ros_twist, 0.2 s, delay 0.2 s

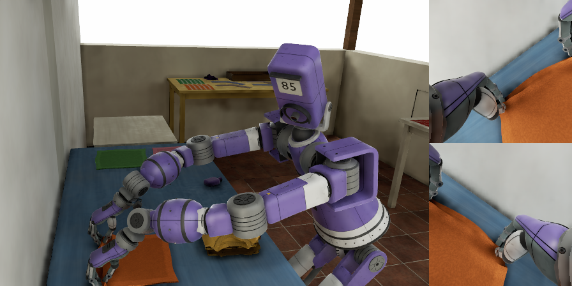R 739 -103 818, 5 0 -100, 100 0 5, 2, tips 16 42 122, 21 60 125, 4 59 125, -13 55 121. L 739 103 817, 5 0 -100, -100 1 -5, 0, tips 16 -44 121, 21 -60 125, 4 -58 124, -13 -55 122. Base. Camera 715 1058 1560, -27 -91 -32, -96 27 5

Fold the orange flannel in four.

right_twist: {linear: {x: -0.030, y: -0.002, z: 0.064}, angular: {x: -0.03, y: -0.06, z: -0.06}}
right_gripper: {position: 0.000}
right_thumb: {thumb_x: 0.003, thumb_y: 0.007, thumb_z: 0.001}
right_index: {index_x: 0.000, index_y: 0.000, index_z: 0.000}
right_middle: {middle_x: 0.000, middle_y: 0.000, middle_z: 0.000}
right_ring: {ring_x: 0.000, ring_y: 0.000, ring_z: 0.000}
left_twist: {linear: {x: -0.027, y: -0.002, z: 0.070}, angular: {x: -0.01, y: -0.09, z: -0.02}}
left_gripper: {position: 0.000}
left_thumb: {thumb_x: 0.000, thumb_y: 0.000, thumb_z: 0.000}
left_index: {index_x: 0.000, index_y: 0.000, index_z: 0.000}
left_middle: {middle_x: -0.002, middle_y: 0.006, middle_z: -0.001}
left_ring: {ring_x: 0.000, ring_y: 0.000, ring_z: 0.000}
cmd_vel: {linear: {x: 0.000, y: 0.000}, angular: {z: 0.00}}
